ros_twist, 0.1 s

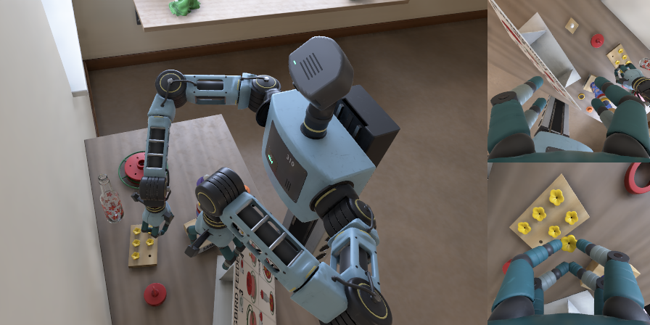R 462 -97 93, 2 1 -100, -80 -60 -2, 18, tips 19 -16 130, 19 18 130, -19 6 127, -19 -6 127. L 381 169 409, 0 0 -100, 52 -86 0, 72, tips 19 44 131, 19 -44 131, -19 -44 131, -19 44 131. Base. Camera 539 503 1162, -32 -55 -77, -91 40 10

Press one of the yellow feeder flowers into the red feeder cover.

right_twist: {linear: {x: -0.074, y: -0.246, z: 0.002}, angular: {x: 0.01, y: -0.01, z: 0.97}}
right_gripper: {position: 0.003}
right_thumb: {thumb_x: 0.000, thumb_y: 0.000, thumb_z: 0.000}
right_index: {index_x: 0.000, index_y: 0.000, index_z: 0.000}
right_middle: {middle_x: 0.000, middle_y: 0.000, middle_z: 0.000}
right_ring: {ring_x: 0.000, ring_y: 0.000, ring_z: 0.000}
left_twist: {linear: {x: -0.001, y: -0.004, z: 0.001}, angular: {x: 0.00, y: 0.00, z: 0.00}}
left_gripper: {position: 0.072}
left_thumb: {thumb_x: 0.000, thumb_y: 0.000, thumb_z: 0.000}
left_index: {index_x: 0.000, index_y: 0.000, index_z: 0.000}
left_middle: {middle_x: 0.000, middle_y: 0.000, middle_z: 0.000}
left_ring: {ring_x: 0.000, ring_y: 0.000, ring_z: 0.000}
cmd_vel: {linear: {x: 0.000, y: 0.000}, angular: {z: 0.00}}
